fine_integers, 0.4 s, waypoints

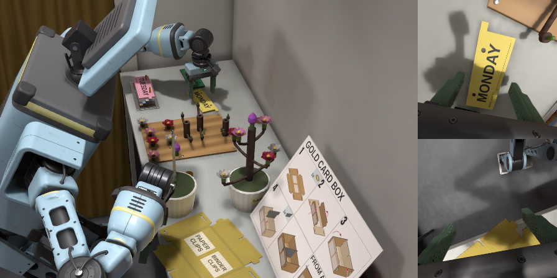R 289 -296 79, -20 0 -98, 0 100 0, 110. L 475 470 41, 0 0 -100, -94 -35 0, 74. Base. Camera 390 -1347 1183, 5 80 -60, 100 -6 0
28939,-29619,7898,-40,-29401,-14,11000,47518,46966,4127,-25745,17964,-27,7426,0,0,0

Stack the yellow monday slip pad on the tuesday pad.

28939,-29618,7894,-43,-29399,-11,11000,47535,46926,1319,-25738,17971,-36,7426,3,1,-1
